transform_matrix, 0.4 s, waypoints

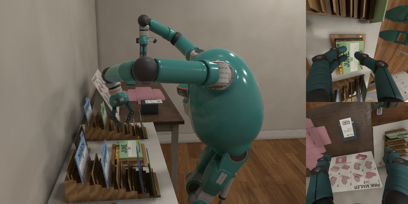R 387 -343 367, 1 0 -100, 0 100 0, 126, tips 0 -75 146, 12 74 147, -12 74 147. L 438 146 137, -30 -4 -95, -95 -12 30, 17, tips 0 2 142, 12 -32 147, -12 -32 147. Base. Camera 285 1313 576, 2 -96 -28, -100 -3 1
right matrix: -1.000 -0.001 0.006 0.387 -0.001 1.000 -0.003 -0.343 -0.006 -0.003 -1.000 0.367; gripper: 0.126; thumb: 0.000 -0.075 0.146; index: 0.012 0.074 0.147; middle: -0.012 0.074 0.147
left matrix: 0.129 -0.946 -0.296 0.438 -0.992 -0.121 -0.044 0.146 0.006 0.300 -0.954 0.137; gripper: 0.017; thumb: 0.000 0.002 0.142; index: 0.012 -0.032 0.147; middle: -0.012 -0.032 0.147
base: 0.000 0.000 0.000

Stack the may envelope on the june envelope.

right matrix: -1.000 -0.002 0.006 0.386 -0.002 1.000 -0.003 -0.343 -0.006 -0.003 -1.000 0.367
left matrix: 0.130 -0.975 0.178 0.397 -0.991 -0.130 0.013 0.034 0.011 -0.178 -0.984 0.153; index: 0.012 -0.033 0.147
